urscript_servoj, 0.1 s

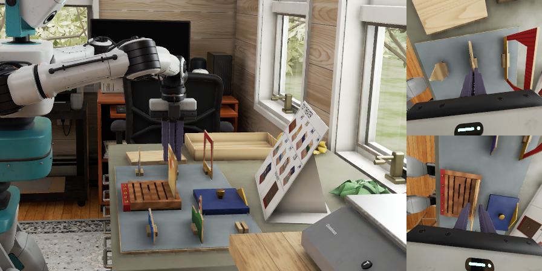R joints 105 5 -106 78 -73 80 -18, 473 21 137, 1 -1 -100, 100 -3 1, 26. L joints 98 44 -107 87 -84 78 -51, 519 266 80, 0 0 -100, 100 -4 0, 3. Torso joints 308. Base. Camera 214 -1630 585, 20 95 -22, 98 -20 3
servoj([1.8269, 0.0856, -1.8432, 1.3669, -1.2723, 1.3901, -0.3174]) # right
rq_move(203) # right
servoj([1.7062, 0.7726, -1.8751, 1.5163, -1.4635, 1.3699, -0.8926]) # left
rq_move(249) # left
set_torso([0.308])
set_base([0.000, 0.000, 0.0000])

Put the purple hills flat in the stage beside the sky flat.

servoj([1.8548, 0.0899, -1.8207, 1.3619, -1.2515, 1.4229, -0.3239]) # right
servoj([1.7082, 0.7736, -1.8743, 1.5180, -1.4628, 1.3717, -0.8920]) # left
rq_move(255) # left
